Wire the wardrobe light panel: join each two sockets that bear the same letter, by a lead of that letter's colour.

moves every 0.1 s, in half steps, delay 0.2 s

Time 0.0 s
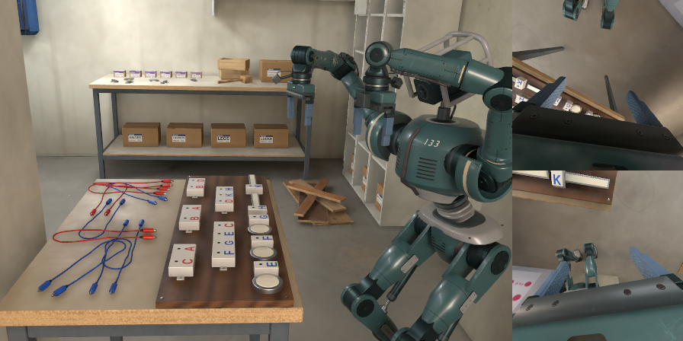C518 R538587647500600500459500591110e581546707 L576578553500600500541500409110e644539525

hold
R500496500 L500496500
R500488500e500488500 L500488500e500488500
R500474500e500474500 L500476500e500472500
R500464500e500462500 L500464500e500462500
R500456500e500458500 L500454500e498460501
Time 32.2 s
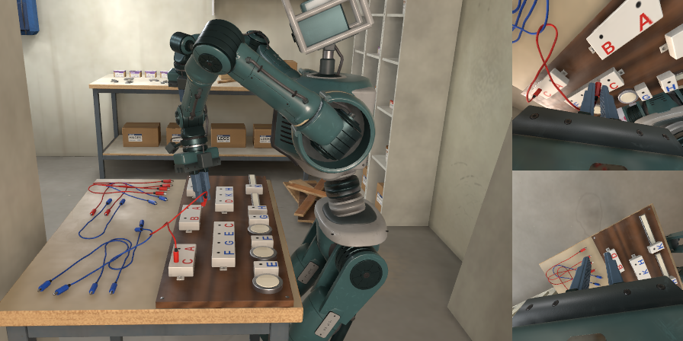C518 R447576636505597526598500481026e498527674 L470616534523594477571500571011e479519493

L530522503478484473500e467560519
L527530505484488481500e472558512
L517532503493494490500e481544507
L507530501
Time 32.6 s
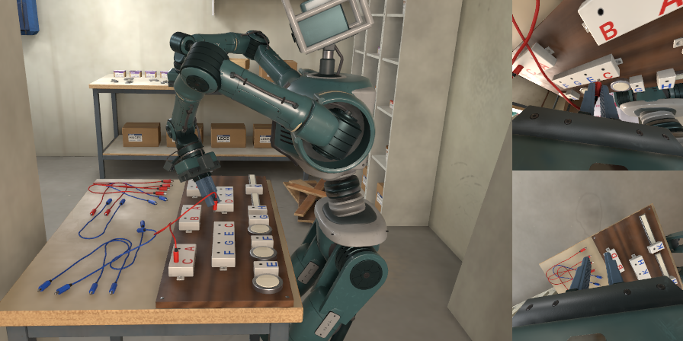C518 R447576636505597526598500481026e498527674 L477620534547581465560500580011e472532498

L502518499500500500500
hold
hold
hold
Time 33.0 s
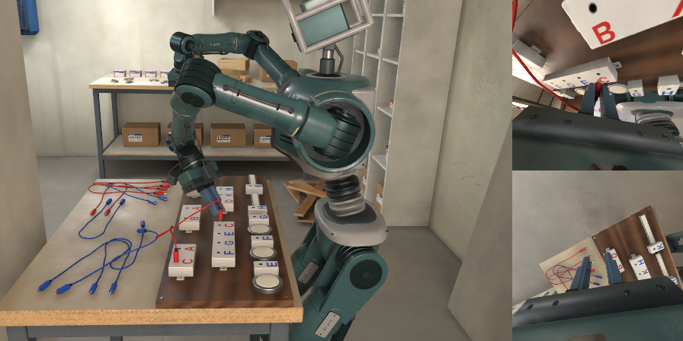C518 R447576636505597526598500481026e498527674 L478625535550579464559500581011e470536499

hold
L496504497e496512493
L496508497e495518489
L499510498e495518489
L500510500e496516496
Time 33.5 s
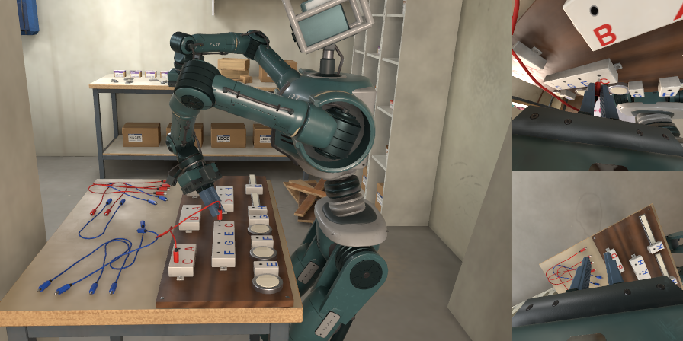C518 R447576636505597526598500481026e498527674 L478626534550579464559500581011e470538497

L500510500e496512497
L500512500
L500512500
L500514500
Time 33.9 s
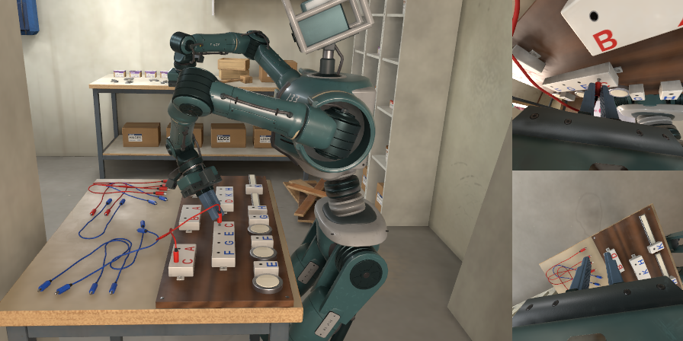C518 R447576636505597526598500481026e498527674 L478628534550579464559500581011e469541497

L500516500
L500518500
L500522500
L500518500
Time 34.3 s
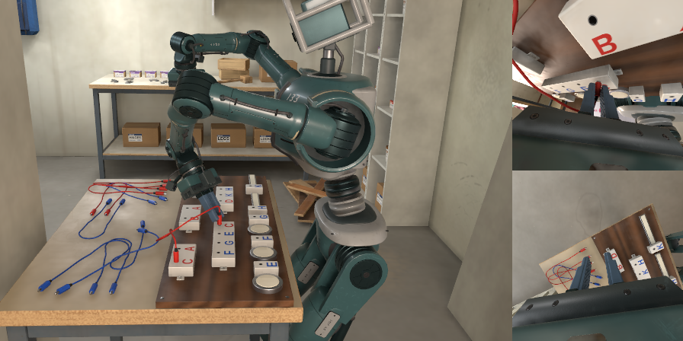C518 R447576636505597526598500481026e498527674 L478630534550578463559500581011e469542497

L500516500
hold
hold
L500510500
L502502499500500500515
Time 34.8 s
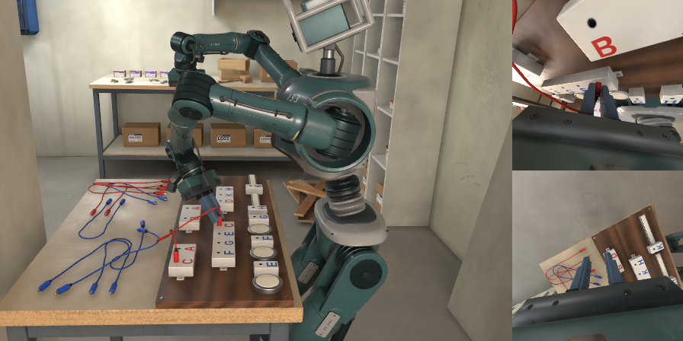C518 R447576636505597526598500481026e498527674 L478630534551578463559500581011e468542498

hold
hold
hold
L496498502
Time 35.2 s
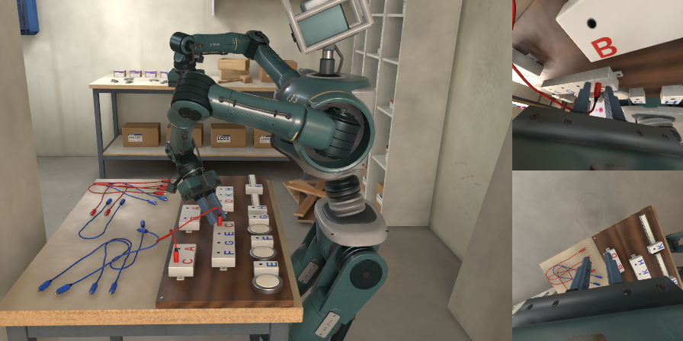C518 R447576636505597526598500481026e498527674 L478630534551578463559500581026e468542498

L484492508
L470482515
L458466514503498501500
L447452506504494504500
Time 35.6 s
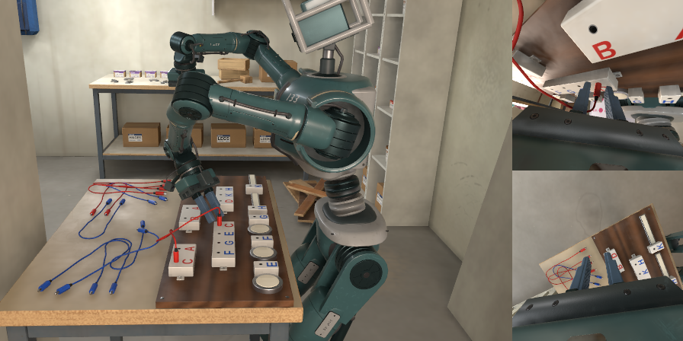C518 R447576636505597526598500481026e498527674 L474628536551578463559500581026e468542499

L443438488506486513500
L443430475510476520500
L446432462514468524500
L449442456514466529500e541446421
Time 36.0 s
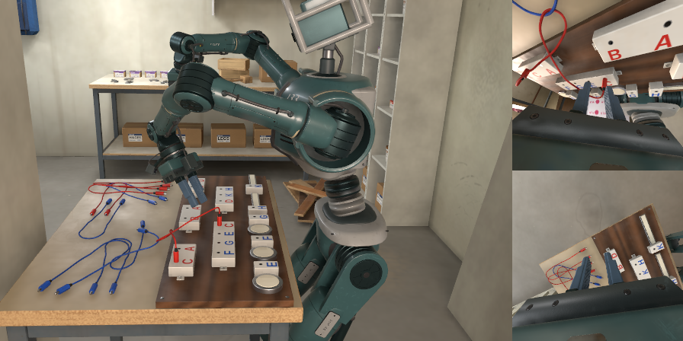C518 R447576636505597526598500481026e498527674 L462615534547584473549501587026e471535492

L448450450511464532500e546450426
L449454447510462533500e546464426
L447462442508464534500e541488421
L444470441505464533500e541494430
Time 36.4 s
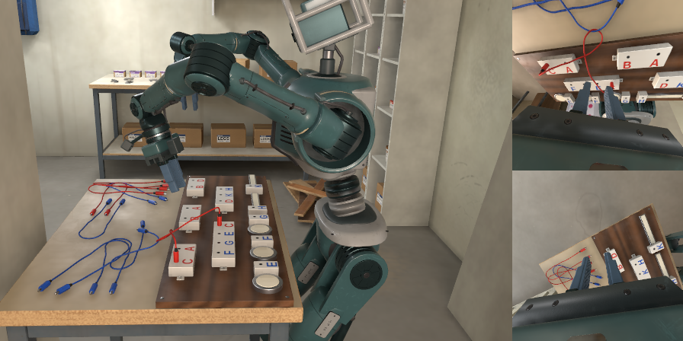C518 R447576636505597526598500481026e498527674 L449602522527596494520500598026e481525475

L443476439503464534500e539494443
L443480439499464534500e536502446
L442486437497462535500e528510453
L442490437494462534500e524516459
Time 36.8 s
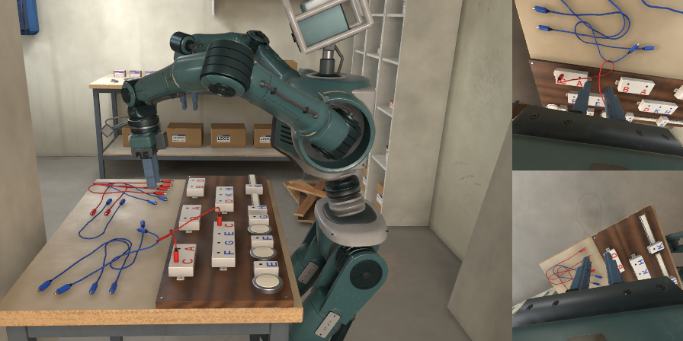C518 R447576636505597526598500481026e498527674 L438598510505600500495500600026e489524460

L444494436492464533500e520514468
L445498438490464534500e514518473
L443500439487464533500e507512483
L445504438486464531500e498514492
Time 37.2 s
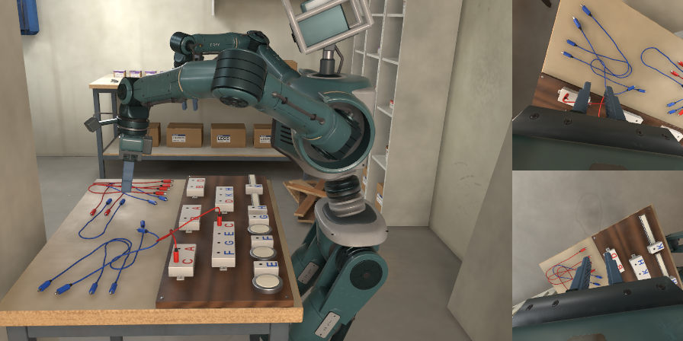C518 R447576636505597526598500481026e498527674 L425596496479598493467500594026e494528453

L445508438484464530500e492516497
L446512440481464529500e484522504
L447520442478464529500e474528511
L450530444478462527500e466528521
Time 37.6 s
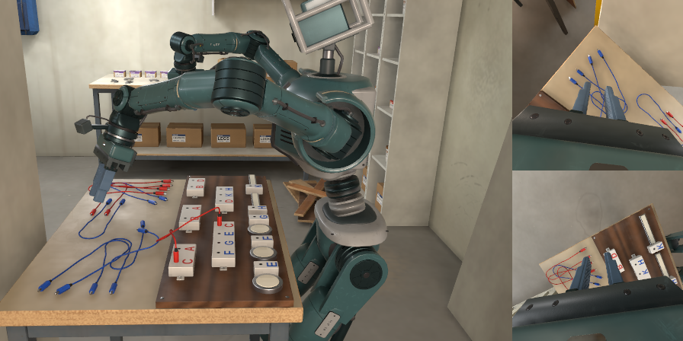C518 R447576636505597526598500481026e498527674 L412598480461587470439500579026e492532452

L458546452477462525500e458540528
L465560461474464524500e451554536
L475578472474466520500e447572542
L485588483477470516500e450578547
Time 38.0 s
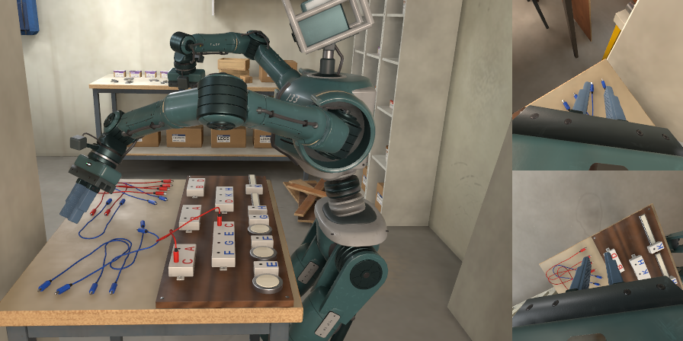C518 R447576636505597526598500481026e498527674 L404607471458573446421500562026e483541458

L493584490485480510500e464562540
L497568495491490504500
L499550498
L500536500
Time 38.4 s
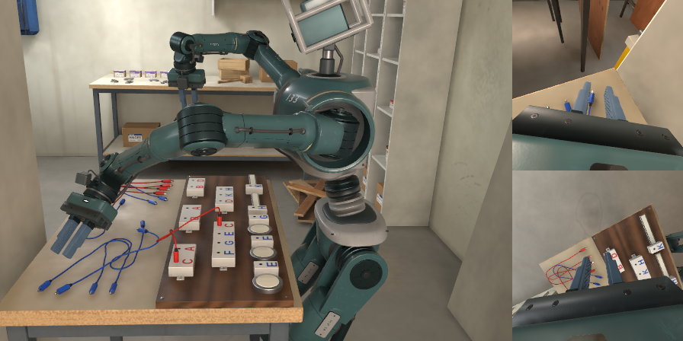C518 R447576636505597526598500481026e498527674 L401625468462562431412500548026e475555466

L500518500
L501506502
hold
hold
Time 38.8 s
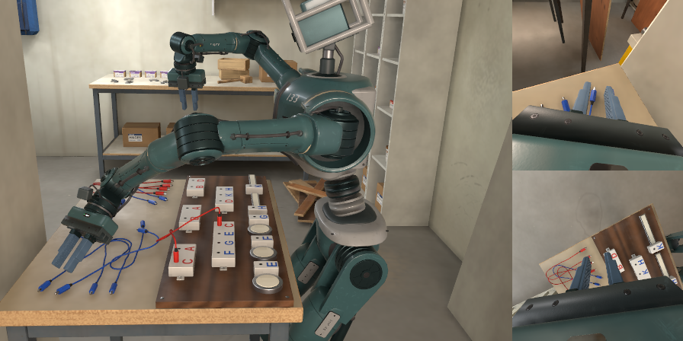C518 R447576636505597526598500481026e498527674 L401630468462562431412500548026e474558468

L501514497
L501528493
L501534493
L501534497
L501532502
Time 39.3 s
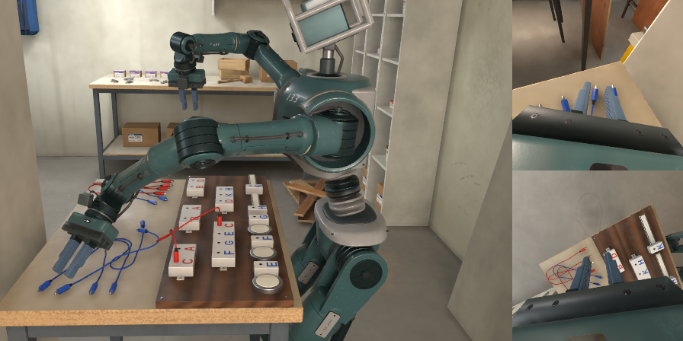C518 R447576636505597526598500481026e498527674 L401635467462562431412500548026e474561468

L500528500
L500518500e500522500
L500512500501500502481e504520494
L499506498e501512497
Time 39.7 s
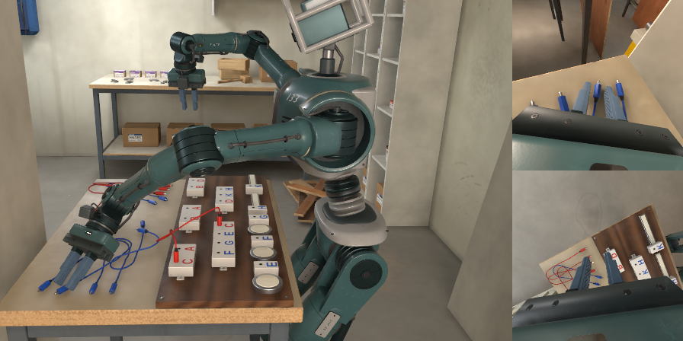C518 R447576636505597526598500481026e498527674 L401641467462562431412500548026e473565469

L500502500500500500500
hold
hold
hold
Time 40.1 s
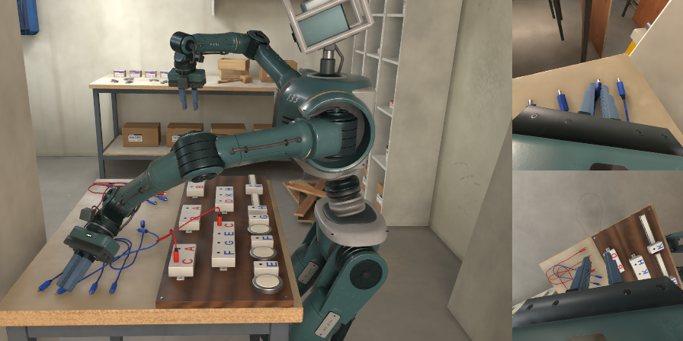C518 R447576636505597526598500481026e498527674 L401641467462561431412500548011e473567468

L500500500
L500486500
L500468500
L500446500504500498500
L503430501507500496500
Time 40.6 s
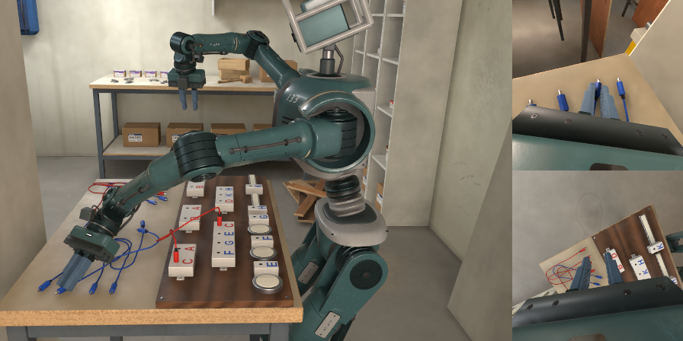C518 R447576636505597526598500481026e498527674 L401639467462561431412500548011e474564467

L508416503515500490500
L514408506526500485500
L526406512533500481500
L539412521537500480500
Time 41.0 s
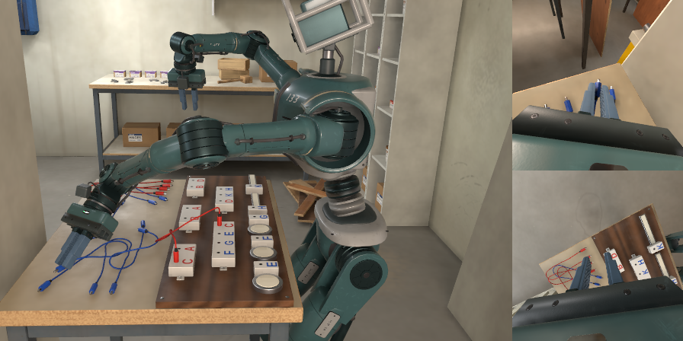C518 R447576636505597526598500481026e498527674 L403623468465570437412500548011e478554460

L560428531539500479500e540460460
L578446540540500478500e544468458
L590466547541500475500
L599480551543500474500
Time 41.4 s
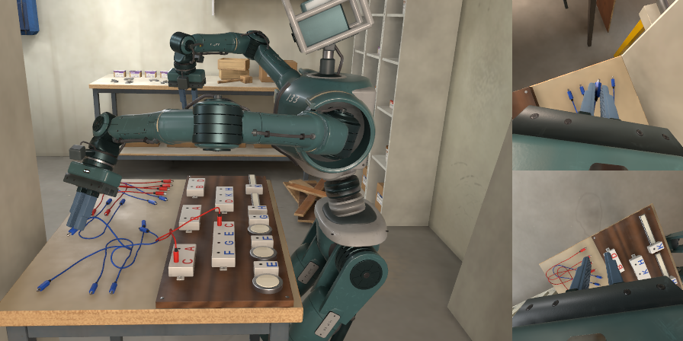C518 R447576636505597526598500481026e498527674 L414605473477589460413499549011e488545450

L602492552543500474500
L602498552543500474500
L603504554543498474500
L601508555541498475500
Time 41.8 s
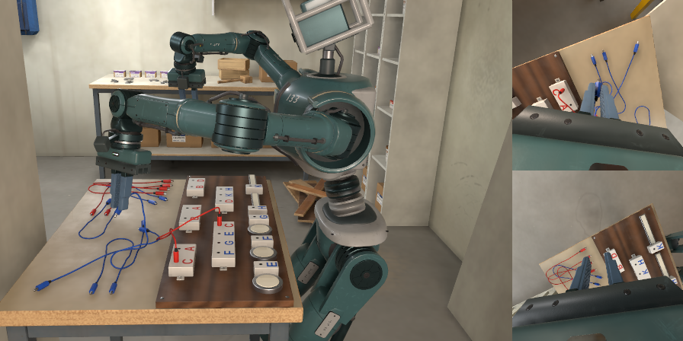C518 R447576636505597526598500481026e498527674 L435601485494599491413499549011e497547441

L601512555541500475500
L601516555543500474500e548524470
L598524554543500474500
L593534552540500478500
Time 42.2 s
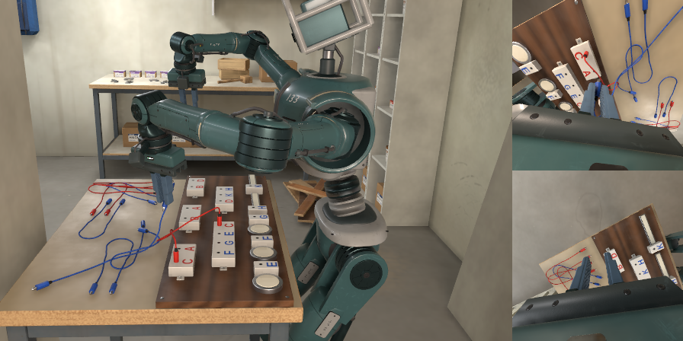C518 R447576636505597526598500481026e498527674 L457602497512597523413500549011e508552433

L578554544535498480500
L561572532529498481500
L537572520519500488500
L515564508509500496500
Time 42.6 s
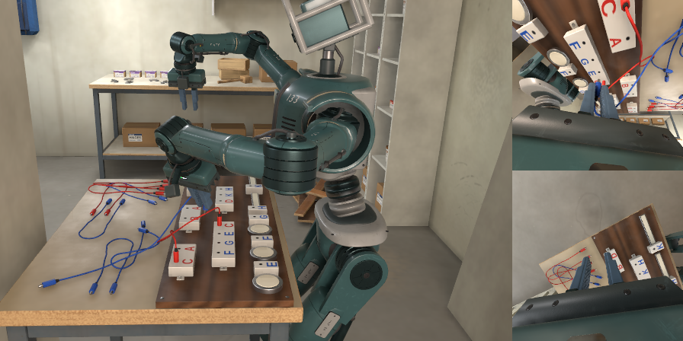C518 R447576636505597526598500481026e498527674 L476611507527583549412500548011e516560429

L505550502
L503534501
L500518500
L500506500
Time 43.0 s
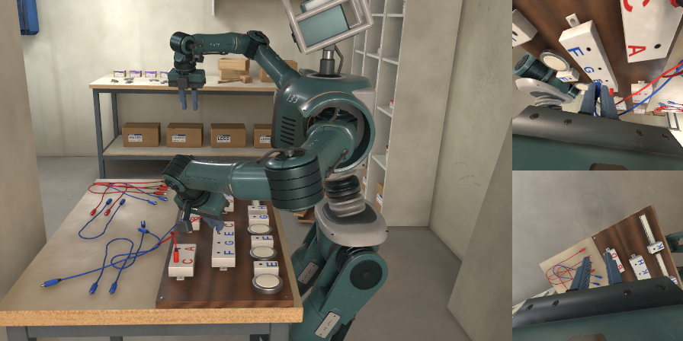C518 R447576636505597526598500481026e498527674 L480624509530579554413500548011e516564429

hold
hold
L500502500
L502504499
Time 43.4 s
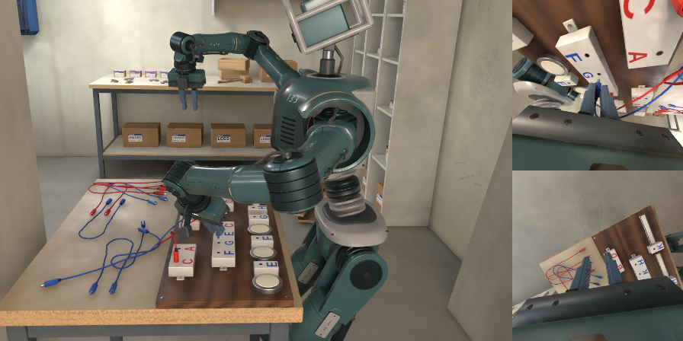C518 R447576636505597526598500481026e498527674 L480626509530579554412500548011e516564429

L502506499
L502508499
L500510500
L500510500
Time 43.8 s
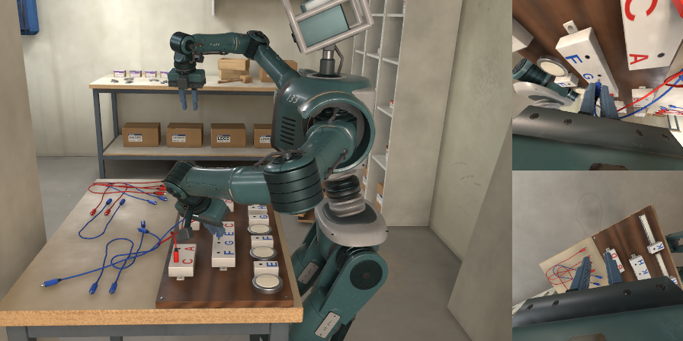C518 R447576636505597526598500481026e498527674 L480627509530579554412500548011e516565429

L500510500
L500510500
L500510500
L500512500
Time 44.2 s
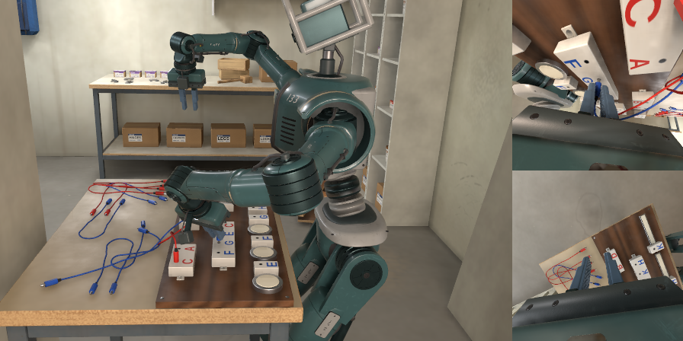C518 R447576636505597526598500481026e498527674 L480629509530579554412500548011e516565429

L500516500
L500518500
L500520500
L500524500
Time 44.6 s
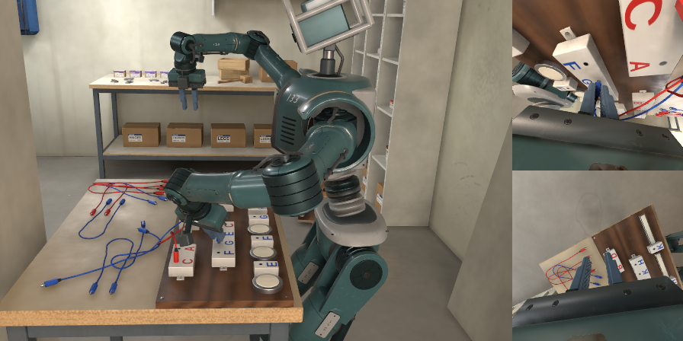C518 R447576636505597526598500481026e498527674 L480630509530578555413500549011e516566429

L500524500
hold
hold
hold
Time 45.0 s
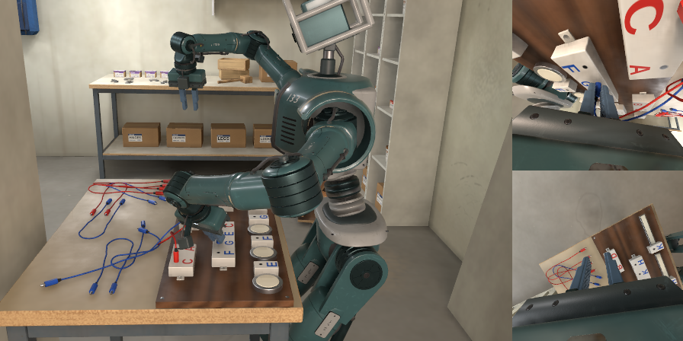C518 R447576636505597526598500481026e498527674 L480631509530578555413500549011e516566429

L502510499498500501500
L502504499500500500515
L502502499
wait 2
L497498499
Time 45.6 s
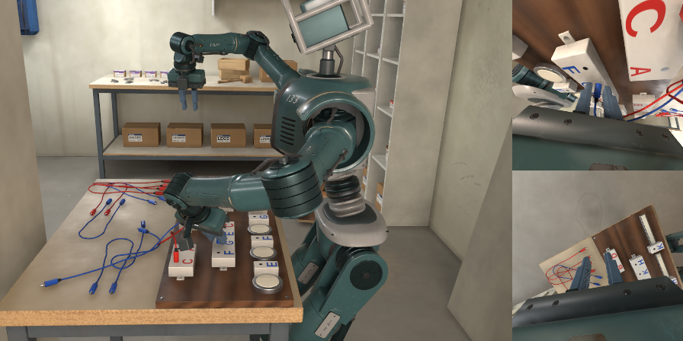C518 R447576635505597526598500481026e498527674 L480631509531578555413500549026e516566429

L491494487
L481488471
L470476461498500501500e500486500
L458462456495502503500
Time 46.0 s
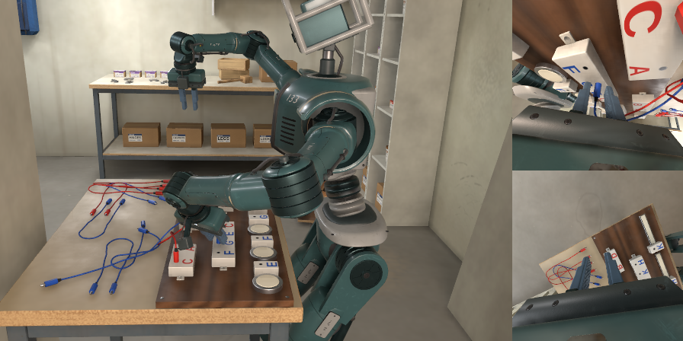C518 R447576636505597526598500481026e498527673 L479630506530578555413500549026e517566429

L445450456484506508500
L434444461474508515500
L429444468466510521500
L423448471461512524500
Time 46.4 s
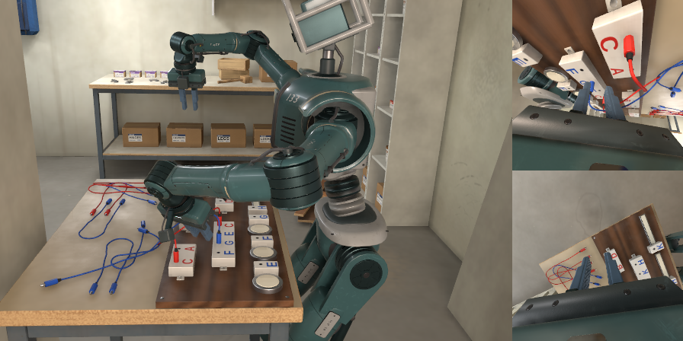C518 R447576635505597526598500481026e498527674 L468621497528583547414500551026e513561430

L418458474460512527500
L414466475462512528500e446462536
L412476475462512528500e452466535
L411482473463514529500e455472536
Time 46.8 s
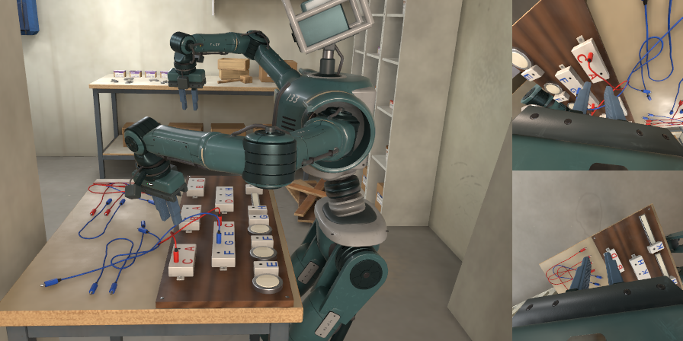C518 R447576636505597526598500481026e498527674 L451610491514597519419500559026e502553436

L411488473463514529500e460476536
L409490474464512531500
L410496475467512532500
L410500475468514534500
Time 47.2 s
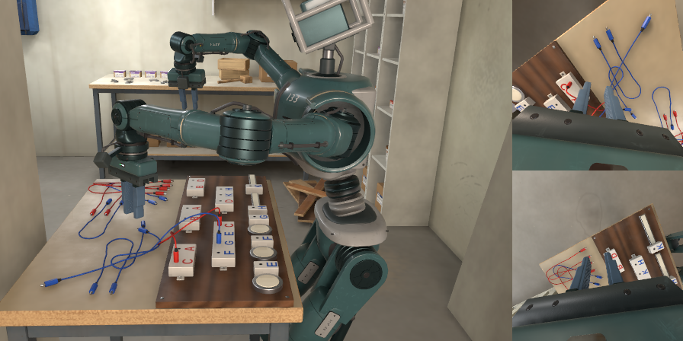C518 R447576636505597526598500481026e498527674 L431606485492599491425501567026e493548444

L412508475468514534500
L412512475469512536500
L414522475469512536500
L420536479470514535500
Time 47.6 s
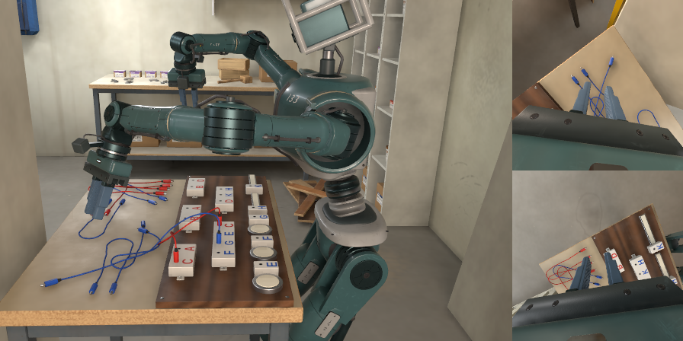C518 R447576636505597526598500481026e498527674 L411606479466589469432500573026e487548451

L436560483472514534500e478530520
L454578487477510531500
L475578495486508521500
L490570498494504510500
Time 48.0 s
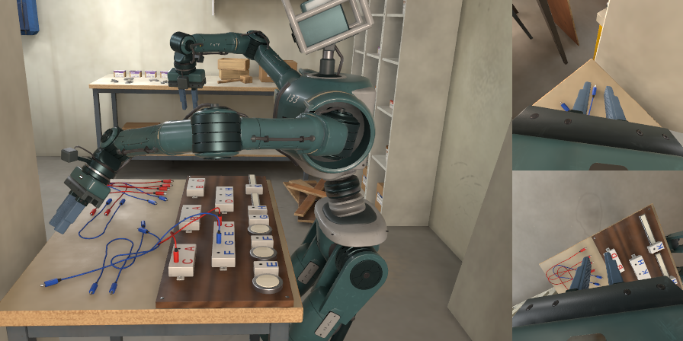C518 R447576635505597526598500481026e498527674 L395615475442568455439501579026e481555456

L497554499
L500538500
L502520499
hold
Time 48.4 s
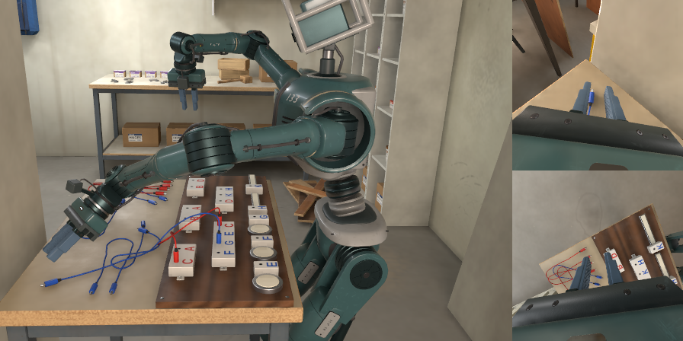C518 R447576636505597526598500481026e498527674 L392628474437562453441500581026e479562458

hold
hold
L499514498500496500500
L497528495501490502500
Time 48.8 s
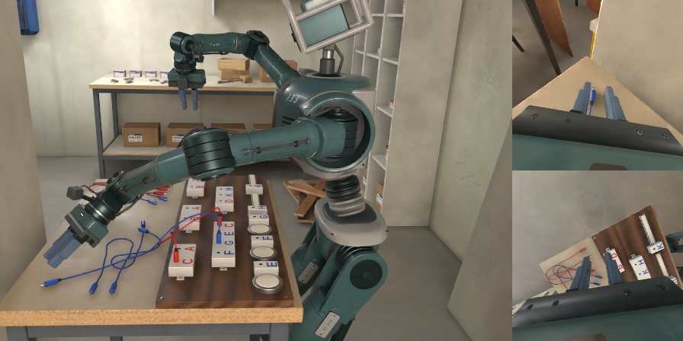C518 R447576636505597526598500481026e498527674 L392630474437562453441500581026e479562458

L498536496500492500500
L499536498
L500532500e493512512
L500528500
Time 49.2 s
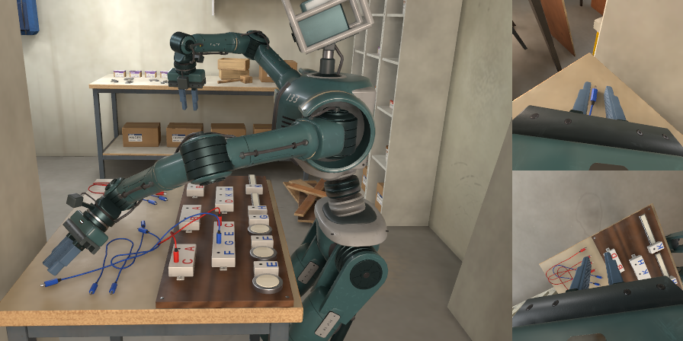C518 R447576636505597526598500481026e498527674 L392636473439562450437500578026e478567461

L500520500
L503514501500500500481
L500506500
hold
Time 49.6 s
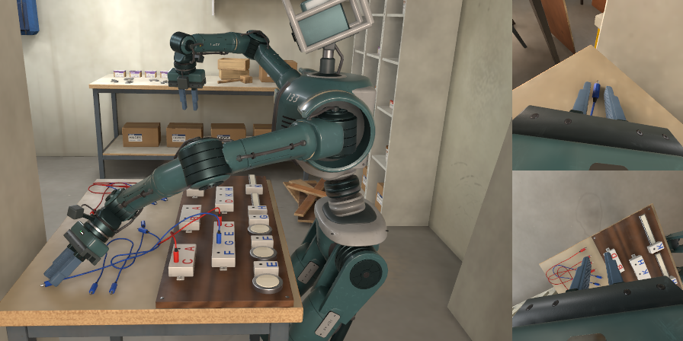C518 R447576636505597526598500481026e498527674 L392641473439562450437500578026e477569462

hold
hold
hold
L498500501
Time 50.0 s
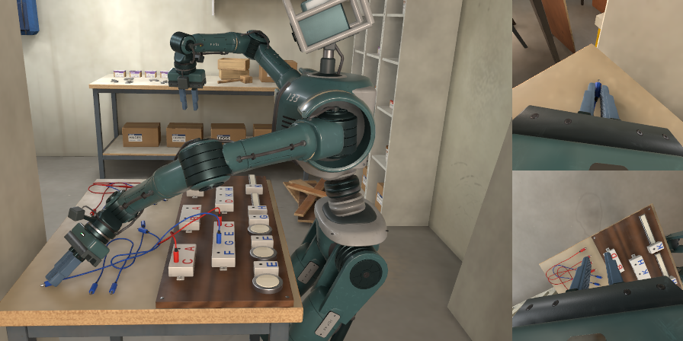C518 R447576636505597526598500481026e498527674 L392641473439561450437500578011e477569462

L498484501
L500464500
L503442501502502499500
L506428504503504496500
L512414507506508490500
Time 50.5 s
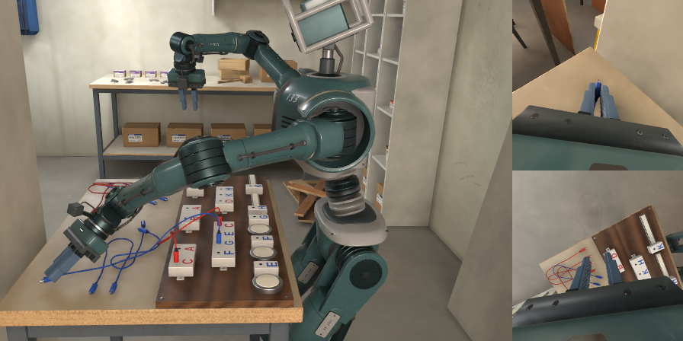C518 R447576636505597526598500481026e498527674 L392636473439562451437500578011e478565460

L521406514512512483500e525436470
L535408525516518479500
L549416536518522473500
L565434546518524469500
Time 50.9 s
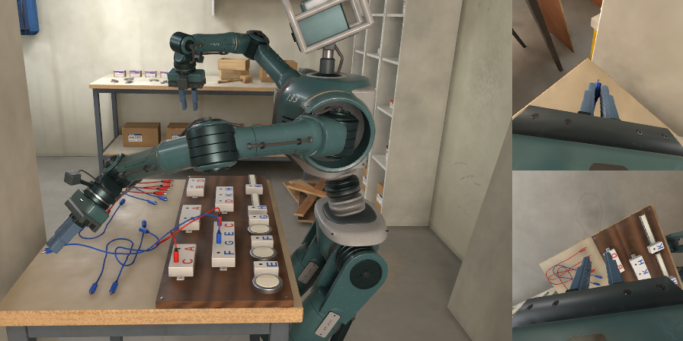C518 R447576636505597526598500481026e498527674 L397614477442572462445500584011e484552452

L579452557517524467500
L589470563514524466500
L593482566514524464500e514478493
L593488566513524462500
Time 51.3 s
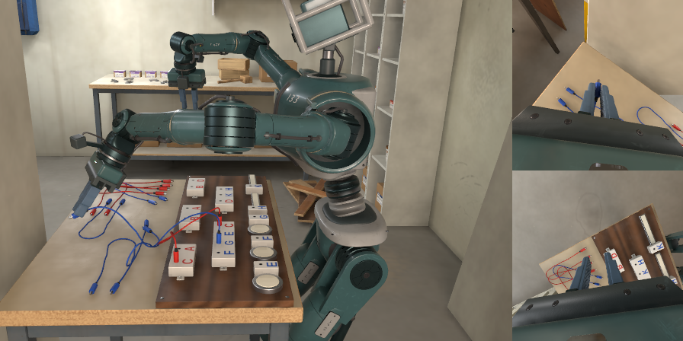C518 R447576636505597526598500481026e498527674 L414603489456588482462500592011e491545447

L595494567510526462500
L596498568508526462500
L596500568508524462500
L596502568506524462500
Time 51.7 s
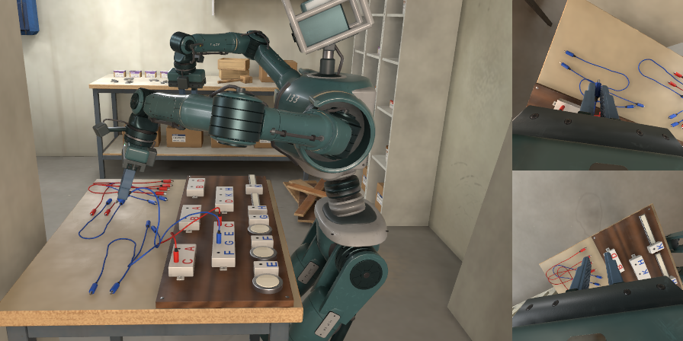C518 R447576636505597526598500481026e498527674 L432601501477597494478500597011e492542447

L596506568503524461500e474494529
L595508569503524461500e469496536
L594506568501524462500e466500539
L595508565499524462500
